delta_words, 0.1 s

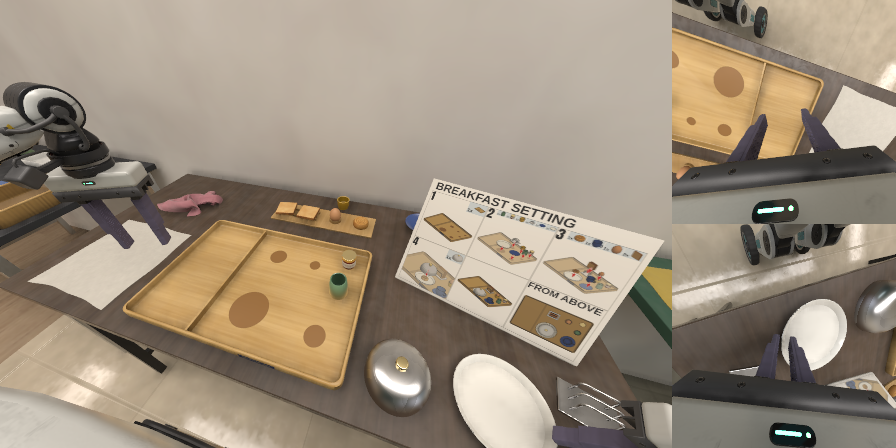R 385 512 48, -27 94 23, -71 -35 61, 18. L -413 338 350, 0 100 0, -99 0 -17, 64. Base. Head 17 40. Camera 1376, 0 64 76, 100 0 0

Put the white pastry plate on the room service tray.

R left 1 down 4 away 1 B500500500 E499500
